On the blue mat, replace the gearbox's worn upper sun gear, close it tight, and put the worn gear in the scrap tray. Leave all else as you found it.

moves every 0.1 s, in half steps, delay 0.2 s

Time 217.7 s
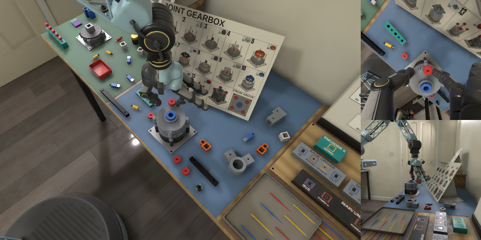C559 R486657361501600501600499498043t500472676i530622659m500538681r470624657e403508346

R507500542m500494498
R508500555t500502499m500502500
R509502546m500505501
R468500527t500506498e469494516
R439498504t500507498
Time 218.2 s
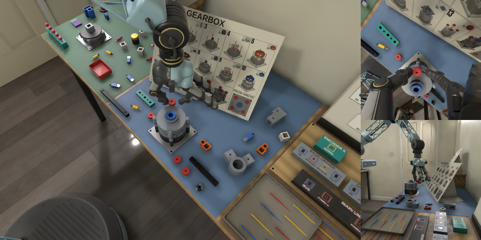C559 R493657363500600500600500497029t500468677i530622659m500521677r470624657e408513348

R458498476t500502500
R493500455
R494502446
R493500455t500499500m500493499
R532500468m500489498
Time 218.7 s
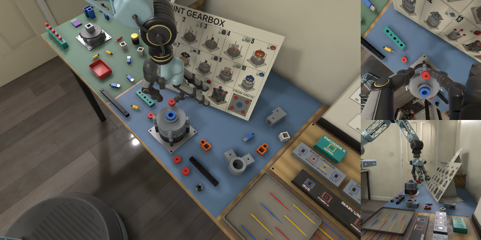C559 R487657364501600500600499497035t500473676i530622659m500532679r470624657e403510348

R562502477m500483496
R540502509m500483496
R507500545m500497499
R508500555m500503501
R509502546
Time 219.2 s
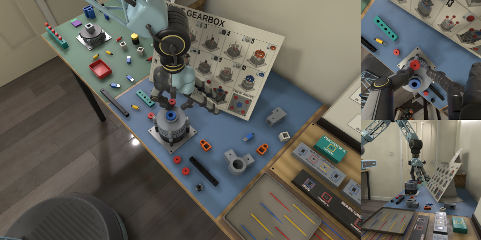C559 R494657358499600500600501497028t500471676i530622659m500523677r470624657e408512346

R468500527t500506499e470496514
R437498505
R458498476t500502500
R494500456
R495504445
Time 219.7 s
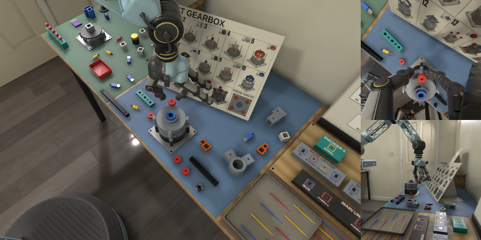C559 R488657367500600500600500496030t500472676i530622659m500525678r470624657e403512350

R477500455m500493498
R478500472m500489498
Rm500481496
R495502478m500476495
R495502478m500473494
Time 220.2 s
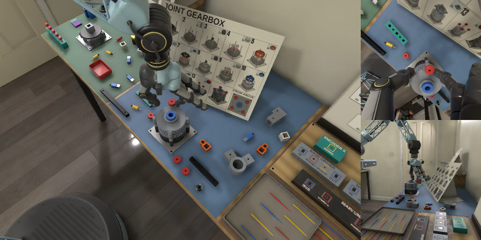C559 R485657361501600502600499499046t500472676i530622659m500542681r470624657e403507345

Rm500470493
Rm500468491
Rm500466490
R492502479m500464489
Rm500461487
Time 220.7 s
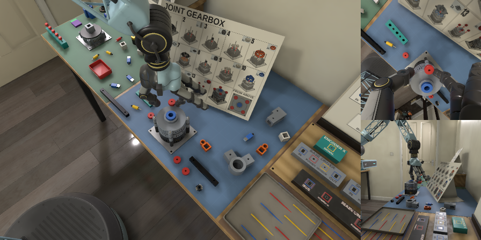C559 R485657361501600502600499500044t500472676i530622659m500540681r470624657e403507345

Rm500460486
Rm500458485
R516502475m500456483
R553502472m500455482
R556502483m500458481
R522498509m500479490
R509498531t500509498m500495498
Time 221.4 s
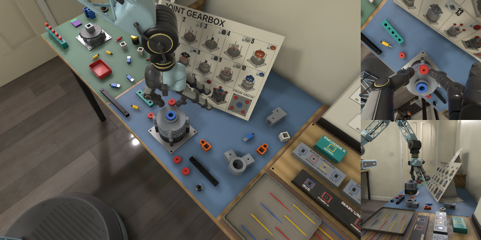C559 R489657361501600502600499500033t500472676i530622659m500529679r470624657e407509345

R515500547t500511497m500501501e495526530
R494500543t500510497m500505503
R450502530t500513497m500512507
R441498496t500508498m500518507
R473498468t500500501m500516506
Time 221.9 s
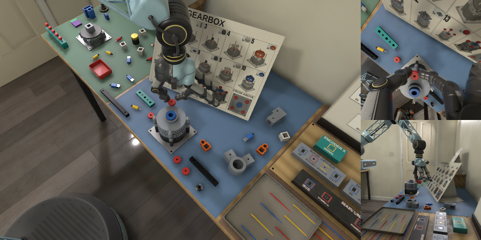C559 R494658367500600500600500496012t500469676i530622659m500505670r470624657e407514350

R500502448t500497501m500512503
R491502435m500508502
R503502447
R547502471m500491498
R560504491t500499500m500486497
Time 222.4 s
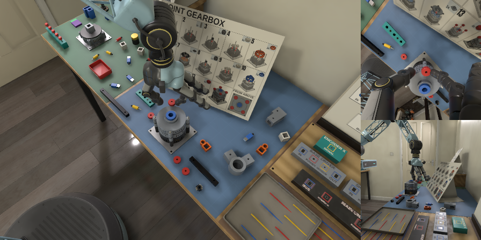C559 R487657361501600501600499497040t500474676i530622659m500537680r470624657e403509347

R531502529
R502500549t500501500i500503498m500497499e492520528
R513500558t500507498i500501499m500494498r500497503
R499502542t500513497i500496503m500489497r500493506
R455502523t500515496i500493506m500488496r500493506
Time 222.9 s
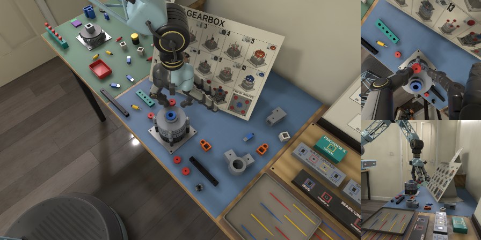C559 R493657362500600500600500497034t500469676i530623659m500526678r470624657e408513348

R441498496i500492506r500492506
R473498468t500494501i500505496m500509503r500506495
R497500448m500510504
R487502435m500509503r500507494
R503504436t500496501m500505502
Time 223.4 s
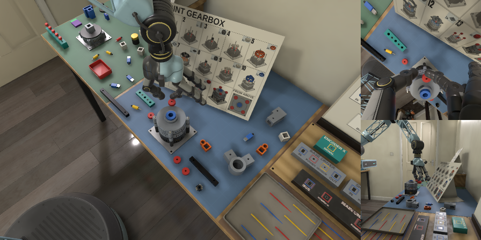C559 R487657367501600501600499497016t500480674i530617663m500519675r470618663e403510349

R549508460m500493500
R562504503m500494499
R527502531m500496499e508526521
R501500548m500498500
R511500557
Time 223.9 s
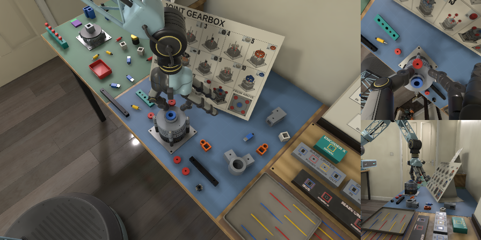C559 R493657357500600500600500496033t500472675i530624658m500528679r470624657e408511346

R509502541t500503500m500499500
R484500518t500506499
R468498494501494498500
R478498472501486498500t500502500
R495500466500462500500
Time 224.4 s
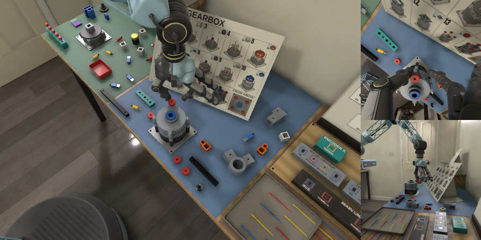C559 R494658367500600500600500496033t500470676i530624657m500526678r470625657e406514350

R501500479499432502500t500499500
R499500494499412502500e524484466
R500500500499406502500
R504500493500428500500
R509500486500464500500
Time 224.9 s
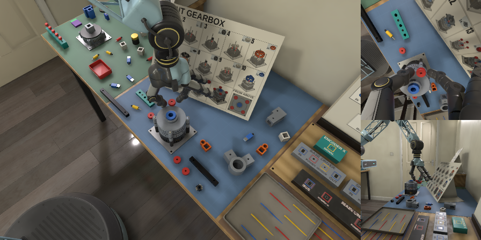C559 R490658364500600500592500539030t500472676i530624657m500526678r470625657e409509343

R515500481
R517498480
Rm500499500
Rt500503500m500496500
Rt500507500m500492500
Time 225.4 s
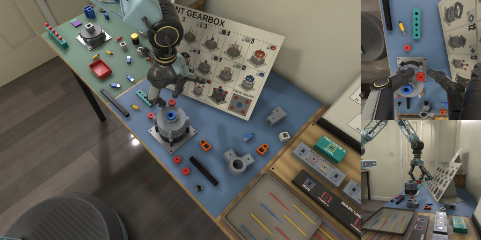C559 R488658365498600501575500566030t500472676i530624657m500526678r470625657e411507339

Rt500510500m500494500
R519500481t500505500m500494500
Rt500507499m500495499
R520502484t500508499m500496500
Rm500499500
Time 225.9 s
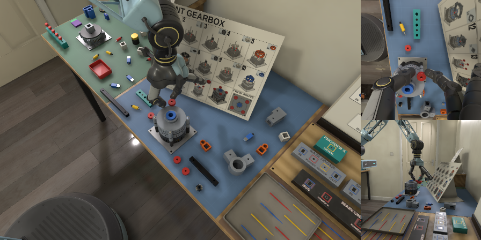C559 R488657365498600501576501565021t500475677i530624657m500519678r470625657e411507339

hold
Rt500508497i500499500m500491497r500498502
Rt500514494i500496503m500480492r500493506
Rt500521491i500493506m500471486r500493506
Rt500520491i500493505m500471485r500492506
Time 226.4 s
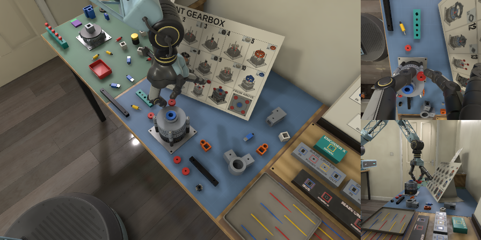C559 R488657365498600501576501565017t500477677i530624658m500517679r470624657e411507339

Rt500517492i500494504m500473486r500492506
Ri500495503r500492506
Ri500499501r500492505
Rm500472486r500492505
Ri500503498r500492505
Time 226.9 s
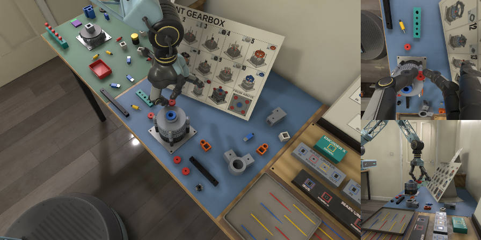C559 R489658365499600501574500567009t500482675i530605672m500514678r470611668e411507339

R513498482499516497500r500492505
R513498482499538497500
R513500482498556499500
R515498481498562499500
R513498480498564499500e484516530
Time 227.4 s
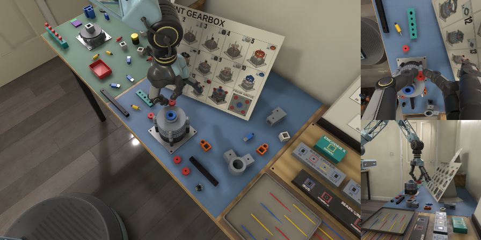C559 R489658365500600501584500555008t500482675i530605672m500514678r470600674e410508340

R511498476498564499500
R509498475496564500500t500512495m500476487r500499500
R508498472496566500500m500478488
R507498471498556499500t500511496m500478489r500499500
R503498469498540499500t500509497m500481491r500497501
